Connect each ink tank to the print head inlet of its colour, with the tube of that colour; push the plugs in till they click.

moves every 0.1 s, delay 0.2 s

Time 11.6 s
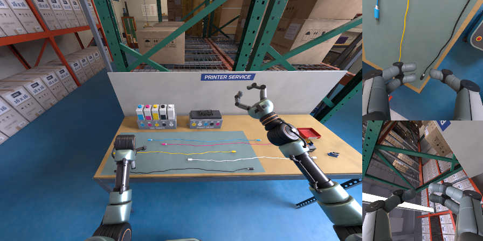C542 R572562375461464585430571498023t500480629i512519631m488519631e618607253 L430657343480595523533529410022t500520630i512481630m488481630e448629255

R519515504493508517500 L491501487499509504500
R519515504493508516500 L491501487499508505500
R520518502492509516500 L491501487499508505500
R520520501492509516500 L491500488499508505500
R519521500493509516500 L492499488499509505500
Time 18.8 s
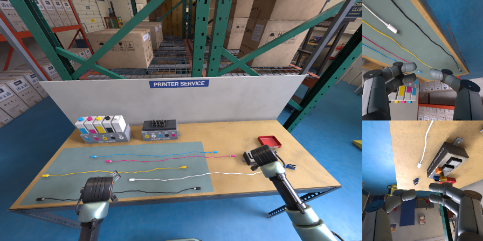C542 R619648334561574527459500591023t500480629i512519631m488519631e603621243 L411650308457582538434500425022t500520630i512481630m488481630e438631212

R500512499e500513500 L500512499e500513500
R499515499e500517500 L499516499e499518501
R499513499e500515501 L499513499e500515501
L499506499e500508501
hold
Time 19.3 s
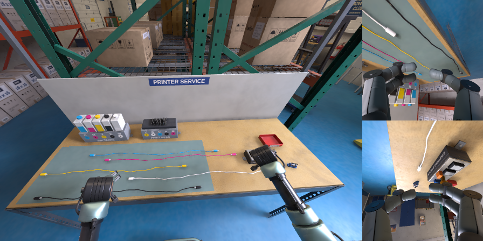C542 R619648334561574527459500591023t500480629i512519631m488519631e603621242 L411650308457582537434500425022t500520630i512481630m488481630e438631212

hold
hold
hold
L505503505499494496500
L510506510498488492500
L513507513497485490500
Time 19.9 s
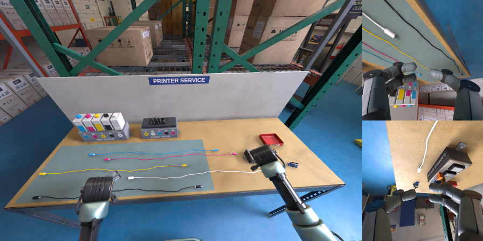C542 R619648334561574527459500591023t500480629i512519631m488519631e603621243 L411650308457582537435500424022t500520630i512481630m488481630e438631212

L512507513496485491500
L512508513496485491500
L511508512497485490500
L511509512497485490500
L510512512497485490500
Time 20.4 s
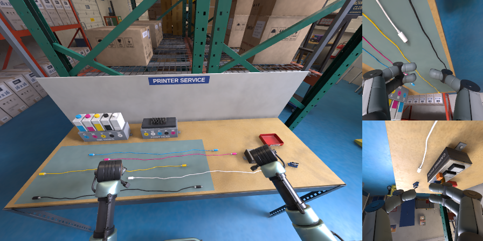C542 R619648334561575527459500591023t500480629i512519631m488519631e602621242 L418655314463591521457504410022t500520630i512481630m488481630e445633228

L511516512497486491500
L512519513497486491500
L513521513497485490500
L511523513497485490500
L511524512497485490500
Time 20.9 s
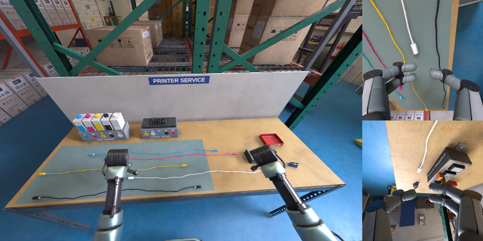C542 R619648334561574527459500591023t500480629i512519631m488519631e603621242 L424663321475597508484504401022t500520630i512481630m488481630e445633241

L510523512498486491500
L506514507499491494500
L502505502
hold
hold
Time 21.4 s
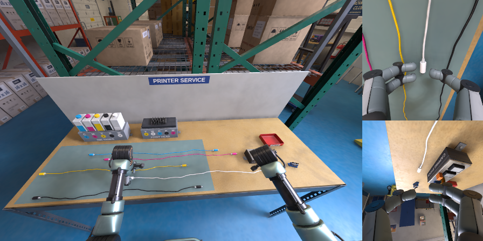C542 R619648333561574527459500591023t500480629i512519631m488519631e603621242 L429673327488599499506500400022t500520630i512481630m488481630e441631249

L501509498
L502518499
L501518499
L500512499
L499506498
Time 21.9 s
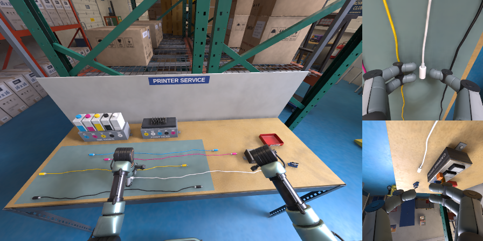C542 R619648334561574527459500591023t500480629i512519631m488519631e603621242 L430678327488599500505500400022t500520630i512481630m488481630e442631248

hold
hold
L499502499t500494500i500504501m500505500
hold
Li500504501
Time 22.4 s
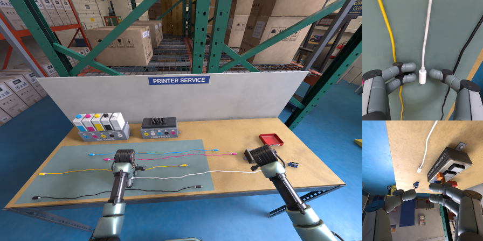C542 R619648334561574527459500591023t500480629i512519631m488519631e603621242 L430680327488599500505501400022t500520630i512481630m488481630e442632248

L499502498t500497500i500504501m500505500
Lt500498500i500504501m500505500
Lt500502500i500504501m500500501
Lt500503500i500504501m500499500
Li500504501
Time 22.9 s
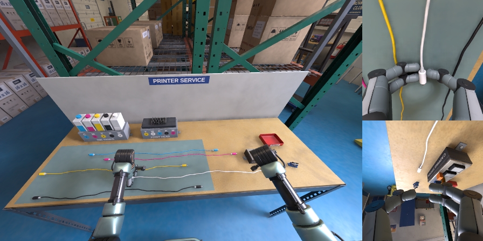C542 R619648334561574527459500591023t500480629i512519631m488519631e603621242 L430680327488599500505501400010t500514629i512487630m488487631e441632248

Li500504501
Li500504501
Li500504501
Lt500499500i500499501
Lt500490495i500504497m500508496
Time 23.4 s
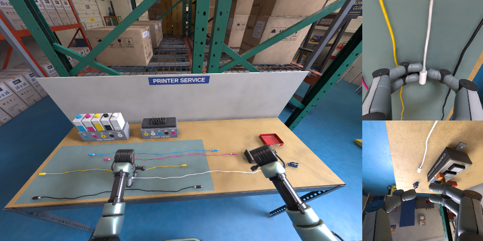C542 R619648334561574527459500591023t500480629i512519631m488519631e603621242 L430680327488599500505501400011t500517629i512492629m488486631e441632248

Lt500481489i500511493m500515492
Lt500477484i500517489m500520488
L500500499
L502494499t500479485i500518490
L505487501500502500500
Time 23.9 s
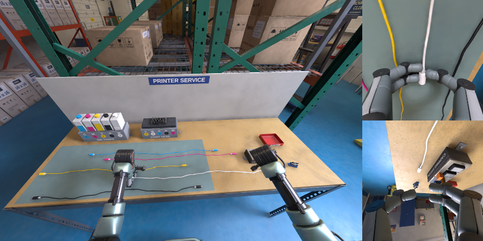C542 R619648334561574527459500591023t500480629i512519631m488519631e603621242 L430681327488599500505501400005t500512628i512493628m488488630e442632248

L508482506502508498500i500518489m500519488
L511481510503515497500t500481487i500517490m500518490
L512483512503519497500t500484489i500514492m500515492
L512483514504520497500t500484490
L512484514504520497500
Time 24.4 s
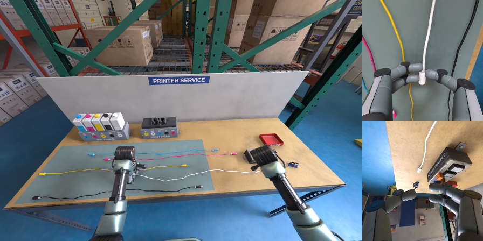C542 R619648334561574527459500591023t500480629i512519631m488519631e603621242 L434674330491600504491503400005t500512628i512493630m488488630e444631249

L512484513504520496500
L512485513504520496500
L512487514504519496500
L512489514504519497500
L513490515504520497500
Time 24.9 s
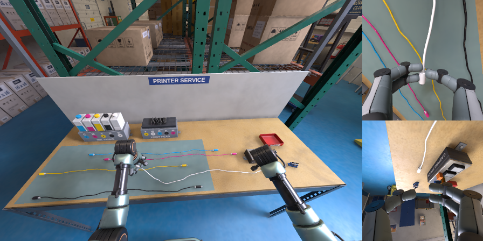C542 R619648334561574527459500591023t500480629i512519631m488519631e603621242 L441666337500599512457511410005t500513629i512493630m488488631e446630253

L512492514504519496500
L511494513504519496500
L510496512504519496500
L510497512504519496500
L511498513504519497500
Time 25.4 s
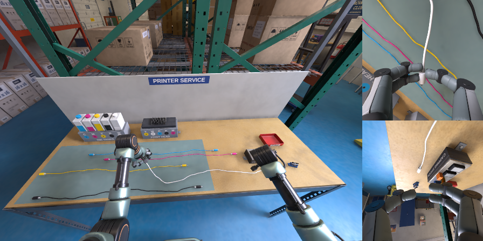C542 R619648333561574527459500591023t500480629i512519631m488519631e603621242 L447662345511598517430520432005t500513629i512493630m488488631e446628259

L512499513504520497500
L512499513504519496500
L511500514504520496500
L511500514504519497500
L511500513504519497500
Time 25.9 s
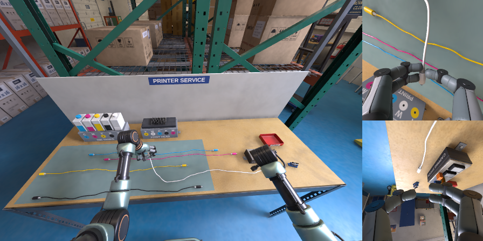C542 R619648333561574527459500591023t500480629i512519631m488519631e603621242 L454662353524596517412529461005t500513629i512493630m488488631e444626264

L512500513504519496500
L511499513504518496500
L506499508503512498500
L502499502
hold
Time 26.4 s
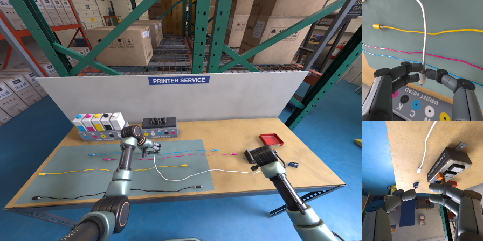C542 R619648333561574527459500591023t500480629i512519631m488519631e603621242 L460662360535593514407536494005t500513629i512493630m488488631e443621272

hold
B501503500
B503511500
B507522500
L496500500 B511535500
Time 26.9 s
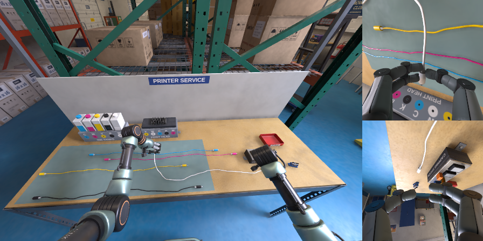C542 R619648333561575527459500591023t500480629i512519631m488519631e603621242 L460662360534593514407535496005t500513629i512493630m488488631e443621273

B514545501
B516554501
B518559501
B519563500
B520566501
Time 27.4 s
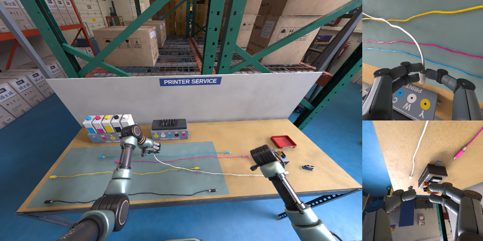C542 R618648333561574527459500591023t500480629i512519631m488519631e605622241 L460663360535593514407536496005t500513629i512493630m488488631e446621273

B519565501
B518560501
B517556500
B515548500
B511536501
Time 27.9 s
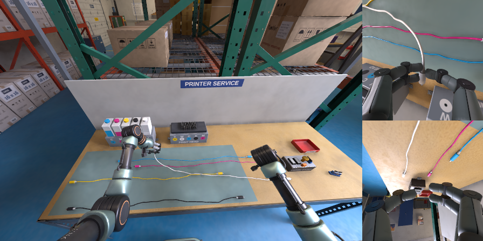C542 R619648333561574527459500591023t500480629i512519631m488519631e607621241 L461663360535593514407536496005t500513629i512493630m488488631e447621272

B508526501
B504515500
hold
hold
hold
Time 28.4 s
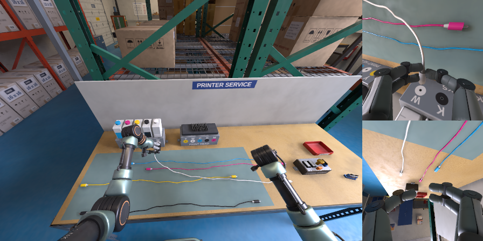C542 R620648333561574527460500591023t500480629i512519631m488519631e605621241 L461663360535593514407536496005t500513629i512493630m488488631e445621273

hold
hold
hold
hold
hold
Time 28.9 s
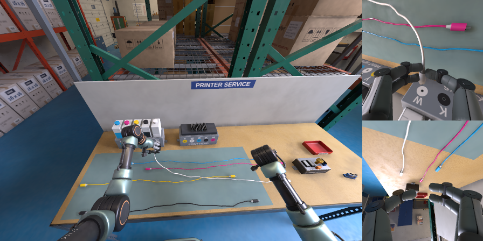C542 R619648333561574527459500591023t500480629i512519631m488519631e603621242 L460662360535593514407535496005t500513629i512493630m488488631e443621273

hold
R511504497499504506500
R521508494498508511500
R528509493497510514500
R528510492497510514500
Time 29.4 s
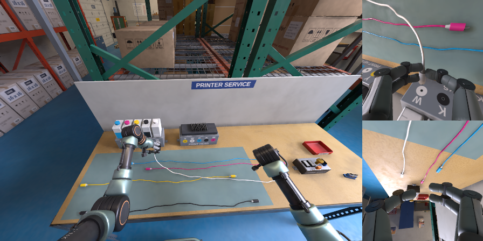C542 R622650333558578524463499593023t500480629i512519631m488519631e606619242 L461662360535593514407536496005t500513629i512493630m488488631e444621273

R527509492497510514500
R526508492497510514500
R526508492497510514500
R527509492498510515500
R527510492498510515500
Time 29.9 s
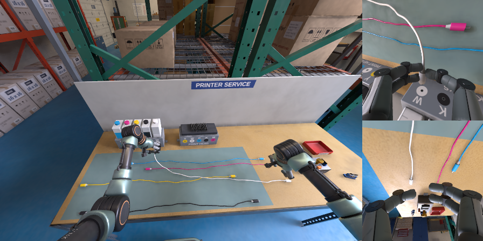C542 R636655329540591511481497598023t500480629i512519631m488519631e624601244 L460662360535593514407535496005t500513629i512493630m488488631e443621273

R527509492498510514500
R527510492497510514500
R525509493497509513500
R514505495499506508500
hold
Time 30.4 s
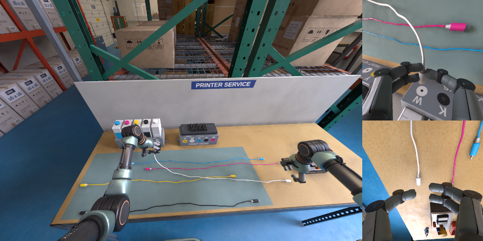C542 R650661325516599501500499600023t500480629i512519631m488519631e631590246 L460662360535593514407535496005t500513629i512493630m488488631e443621273

hold
hold
hold
R499512497
R498525495499499500500
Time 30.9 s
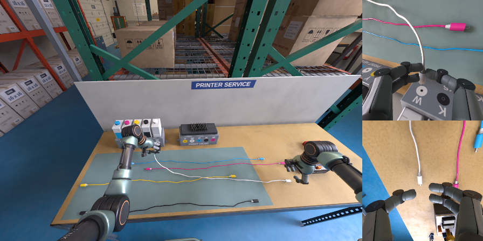C542 R652662325512599500504500600023t500480629i512519631m488519631e631590248 L460662360535593514407535496005t500513629i512493630m488488631e443621273

R497531495
R497530495
R498526496
R499522497
R499512499
